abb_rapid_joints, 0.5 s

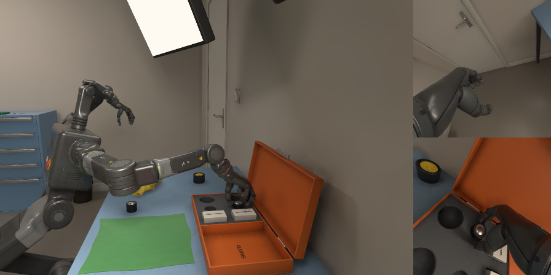R joints 115 87 -90 80 77 -64 20, 522 -638 831, 0 0 -100, 91 -43 0, 46, tips 15 15 125, 24 77 125, 6 77 125, -10 42 58, -22 41 52. L joints 144 81 -83 115 94 -98 35, 430 373 1014, 0 0 -100, -100 0 0, 57, tips 15 -11 124, 21 -83 126, 4 -83 125, -12 -84 122, -27 -85 109. Torso joints 116. Base. Camera -112 -1374 1267, 54 82 -19, 83 -55 0
T_ROB_R: MoveAbsJ [114.6,86.9,-89.7,79.6,77.0,-63.7,19.8], vmax, fine, tool0;
T_ROB_R: g_MoveTo 46.4;
T_ROB_R: Set_thumb [15.3,15.2,124.6];
T_ROB_R: Set_index [24.1,76.6,125.4];
T_ROB_R: Set_middle [6.3,76.7,125.3];
T_ROB_R: Set_ring [-10.2,41.6,57.9];
T_ROB_R: Set_little [-22.2,40.6,52.0];
T_ROB_L: MoveAbsJ [144.4,80.7,-83.0,115.2,93.9,-97.6,34.8], vmax, fine, tool0;
T_ROB_L: g_MoveTo 56.8;
T_ROB_L: Set_thumb [15.1,-10.9,124.3];
T_ROB_L: Set_index [21.0,-82.5,125.6];
T_ROB_L: Set_middle [4.1,-82.9,125.1];
T_ROB_L: Set_ring [-12.4,-83.6,121.6];
T_ROB_L: Set_little [-27.0,-85.2,109.1];
Set_torso [116.0];
Set_base [0.0,0.0,0.0];

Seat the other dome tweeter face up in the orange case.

T_ROB_R: MoveAbsJ [116.8,86.7,-86.6,79.8,76.9,-68.8,18.4], vmax, fine, tool0;
T_ROB_R: g_MoveTo 50.9;
T_ROB_R: Set_thumb [15.2,12.7,124.6];
T_ROB_R: Set_index [24.2,80.8,125.4];
T_ROB_R: Set_middle [6.3,81.0,125.2];
T_ROB_R: Set_ring [-10.2,40.6,63.9];
T_ROB_R: Set_little [-21.5,39.3,58.4];
T_ROB_L: g_MoveTo 57.1;
T_ROB_L: Set_thumb [15.4,-11.1,124.3];
T_ROB_L: Set_index [21.0,-82.7,125.6];
T_ROB_L: Set_middle [4.1,-83.6,125.3];
T_ROB_L: Set_ring [-12.4,-83.1,121.6];
